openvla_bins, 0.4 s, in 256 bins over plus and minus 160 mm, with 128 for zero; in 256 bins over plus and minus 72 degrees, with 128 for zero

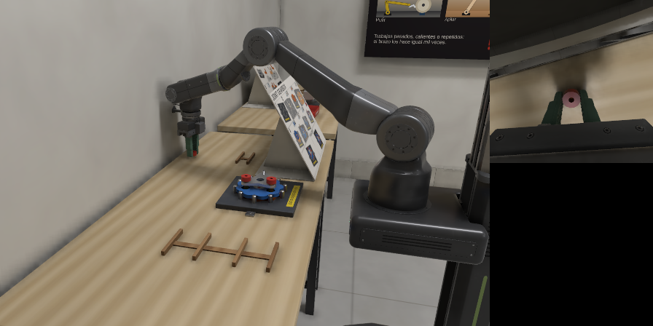R -188 -40 1443, 0 94 35, 44 -32 84, 26. Base. Camera 494, 0 -94 -35

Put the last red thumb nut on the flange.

135 84 97 128 114 123 38 128 128 128
